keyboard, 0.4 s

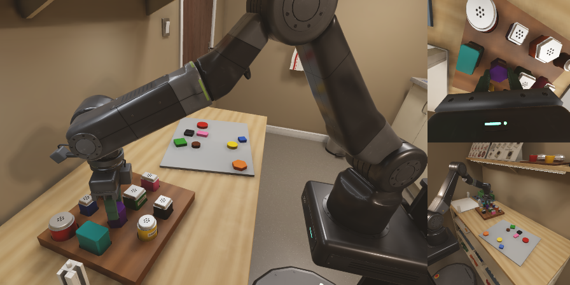R -197 420 399, 0 100 0, -17 0 98, 38. Camera 497, 4 50 87, 100 -8 0

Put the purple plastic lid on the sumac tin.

> z11
